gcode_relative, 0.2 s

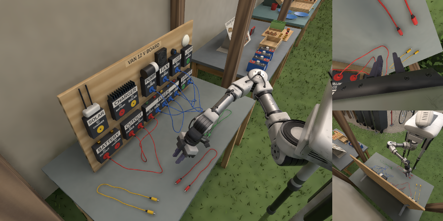R 629 179 120, 29 40 -87, -82 58 -1, 29. Base. Camera 328 646 946, 45 -58 -68, -80 -60 -1

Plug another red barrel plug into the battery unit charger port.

G91 G1 X-51.5 Y13.8 Z-13.7 A0.3 B-0.1 C13.2 S28.6
